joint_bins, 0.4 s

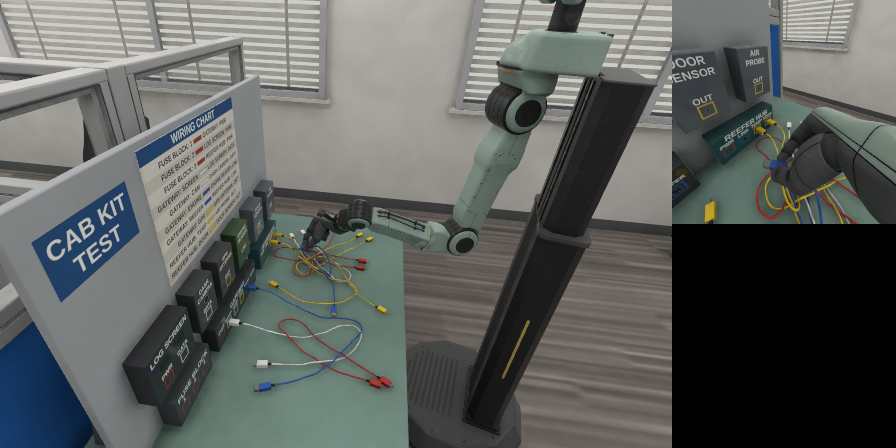R joints -31 4 109 -36 -81 95, 601 180 106, 46 30 -83, 54 -84 -1, 2, tips 21 41 148, 22 69 150, 8 54 76, -14 52 67. Torso joints 696. Base. Camera 145 1074 816, 31 -79 -53, -92 -39 4

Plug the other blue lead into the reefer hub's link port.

129 152 83 103 116 181 0 128 128 128 128 128 128 128 128 128 128 128 128 128 128 128 128
